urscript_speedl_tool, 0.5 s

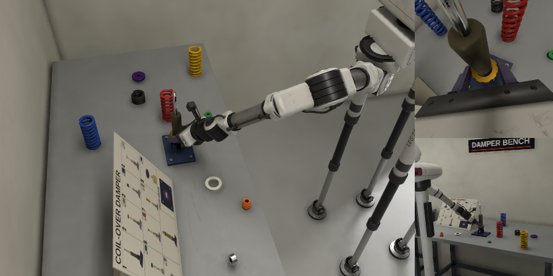R -103 1075 1021, -60 63 50, 64 -1 77, 57. Base. Camera 1937, 0 73 68, 100 0 0

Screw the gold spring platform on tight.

speedl(in_tool([0.000, 0.001, -0.001, -0.14, -0.01, 0.11]), a=5)
rq_move(95)
set_base([0.000, 0.000, 0.000])
